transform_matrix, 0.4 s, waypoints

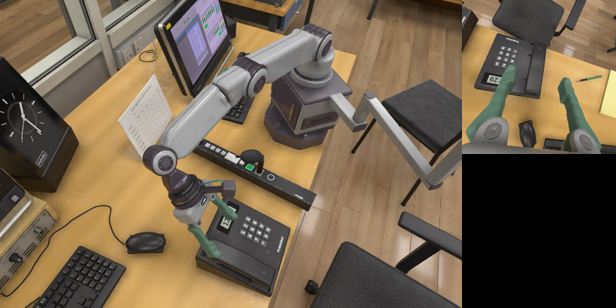R 420 378 187, -40 40 -83, 68 74 3, 76. Camera 520 633 799, -25 -57 -78, -94 35 4
matrix: -0.621 0.676 -0.397 0.420 0.547 0.737 0.398 0.378 0.561 0.030 -0.827 0.187; gripper: 0.076

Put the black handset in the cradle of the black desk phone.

done
